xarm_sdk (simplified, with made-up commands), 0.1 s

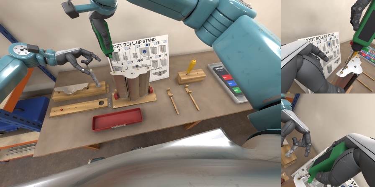R 516 25 406, 3 0 -100, 95 32 3, 36, tips 16 20 124, 23 71 125, 6 71 125. L 527 107 300, -46 -73 -50, -85 53 0, 50, tips 15 -2 124, 15 -91 126, 6 -43 74. Base. Camera 119 -17 625, 53 -13 -84, -24 -97 0
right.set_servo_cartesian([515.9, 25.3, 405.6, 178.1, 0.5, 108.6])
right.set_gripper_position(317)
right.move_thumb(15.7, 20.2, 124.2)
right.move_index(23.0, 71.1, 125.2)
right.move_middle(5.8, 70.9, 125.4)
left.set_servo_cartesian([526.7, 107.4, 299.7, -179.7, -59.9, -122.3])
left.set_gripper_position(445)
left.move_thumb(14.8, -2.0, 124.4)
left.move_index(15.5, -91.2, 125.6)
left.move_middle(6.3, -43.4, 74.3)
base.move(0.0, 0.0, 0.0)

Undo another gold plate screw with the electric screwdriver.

right.set_servo_cartesian([514.9, 17.3, 410.6, 178.1, 0.5, 108.5])
right.set_gripper_position(184)
right.move_thumb(16.9, 51.1, 114.2)
right.move_index(21.5, 55.2, 121.0)
right.move_middle(5.4, 55.5, 119.9)
left.set_servo_cartesian([526.3, 107.2, 298.1, -179.9, -60.0, -122.1])
left.set_gripper_position(443)
left.move_thumb(15.4, -2.7, 124.5)
left.move_index(15.5, -90.6, 124.8)
left.move_middle(6.3, -43.4, 74.4)
